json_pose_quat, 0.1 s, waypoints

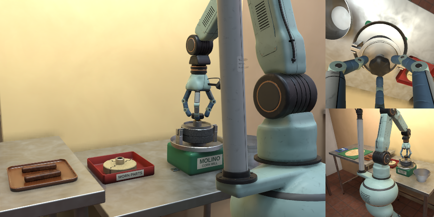R 359 13 1001, 0 0 -100, 13 99 0, 57, tips 0 -37 146, 32 18 146, -32 18 146. Base. Camera -623 664 1232, 87 -45 -18, -46 -89 1
{"arm": {"position": [0.359, 0.013, 1.001], "rotation": [0.001, 0.063, 0.998, -0.002], "gripper": 0.057, "thumb": [0.000, -0.037, 0.146], "index": [0.032, 0.018, 0.146], "middle": [-0.032, 0.018, 0.146]}, "base": [0.000, 0.000, 0.000]}

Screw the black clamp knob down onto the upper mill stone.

{"arm": {"position": [0.359, 0.013, 1.002], "rotation": [-0.003, -0.176, 0.984, -0.001], "gripper": 0.050, "thumb": [0.000, -0.032, 0.146], "index": [0.027, 0.016, 0.146], "middle": [-0.027, 0.015, 0.146]}, "base": [0.000, 0.000, -0.001]}
